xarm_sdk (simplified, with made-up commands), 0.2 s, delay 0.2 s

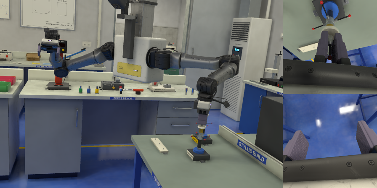R 504 -255 1203, 52 64 -57, 79 -61 4, 94. L 238 641 980, 0 0 -100, 92 40 0, 11. Base. Camera 1478 1315 1384, -74 -64 -21, -66 75 8
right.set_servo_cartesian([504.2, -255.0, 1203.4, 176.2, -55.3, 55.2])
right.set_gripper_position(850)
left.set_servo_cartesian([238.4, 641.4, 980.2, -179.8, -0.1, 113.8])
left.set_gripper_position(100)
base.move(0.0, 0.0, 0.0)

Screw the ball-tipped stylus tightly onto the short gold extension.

right.set_servo_cartesian([504.2, -255.3, 1203.4, 176.2, -55.2, 55.2])
left.set_servo_cartesian([237.4, 640.5, 980.2, -179.8, 0.5, 64.8])
left.set_gripper_position(4)
base.move(0.0, -0.1, 0.0)
